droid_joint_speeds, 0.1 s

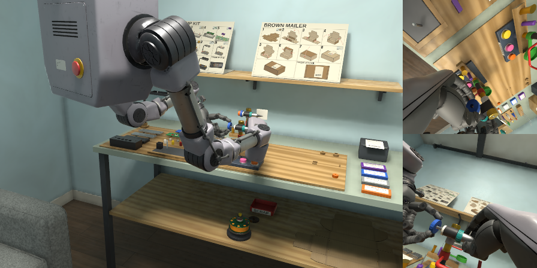R joints 22 -4 70 102 -37 -89, 670 -20 960, 63 65 -43, 46 13 88, 12, tips 14 33 124, 22 60 125, 5 59 125, -12 42 57, -28 40 51. L joints 32 -2 74 46 -84 116, 647 74 957, 36 -93 -2, 1 -1 100, 25, tips 15 -24 125, 22 -64 126, 5 -64 125, -12 -42 56, -28 -39 51. Torso joints 591. Base. Camera -492 -821 1377, 70 65 -30, 68 -73 2

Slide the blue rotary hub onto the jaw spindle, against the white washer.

[0.00, 0.00, 0.00, 0.00, 0.00, 0.00, 1.00, 0.000, 0.000, 0.000, 0.000, 0.000, 0.000, 0.000, 0.000, 0.000, 0.000, 0.000, 0.000, 0.000, 0.000, 0.000, -0.07, -0.05, 0.10, -0.12, 0.11, 0.15, 0.90, 0.000, 0.000, 0.000, 0.000, 0.000, 0.000, 0.000, 0.000, 0.000, 0.000, 0.000, 0.000, 0.000, 0.000, 0.000, 0.000, 0.000, 0.000, 0.00]
